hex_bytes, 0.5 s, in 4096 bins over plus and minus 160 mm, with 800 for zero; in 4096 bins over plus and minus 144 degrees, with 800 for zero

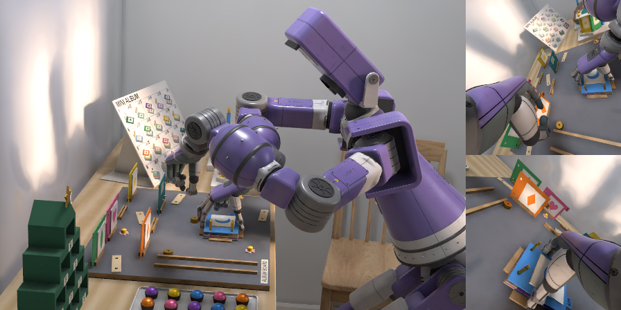R 12 724 1784, -3 99 10, -100 -3 5, 88, tips 14 -6 125, 24 96 126, 6 97 126, -10 43 56. L -81 581 1608, 0 100 -1, 54 -1 -84, 7, tips 17 -31 106, 18 -63 108, 6 -44 74, -10 -40 66. Base. Camera 763, 2 28 96, 100 -6 0

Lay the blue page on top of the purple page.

7F98057BD8008008000307F079C7E28038727F87F785E8088008008008977C8839801800841CF980083F8007FD7C4800800800800800800800800800800
